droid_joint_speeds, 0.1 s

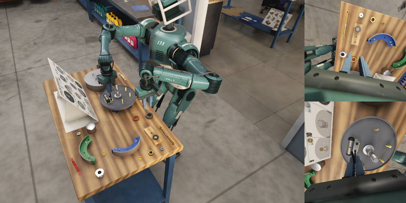R joints 103 0 -102 70 -73 83 -47, 481 64 137, 0 1 -100, -91 -42 0, 4. L joints 124 75 -109 112 104 -99 127, 383 359 207, -1 -1 -100, 100 1 -1, 22. Torso joints 385. Base. Camera 767 1065 947, -38 -64 -67, -87 50 1

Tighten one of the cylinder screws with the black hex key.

[0.07, -0.05, -0.12, -0.07, 0.15, -0.04, 2.05, 1.00, 0.00, 0.00, 0.00, 0.00, 0.00, 0.00, 0.00, 0.80, 0.000, 0.000, 0.000, 0.00]
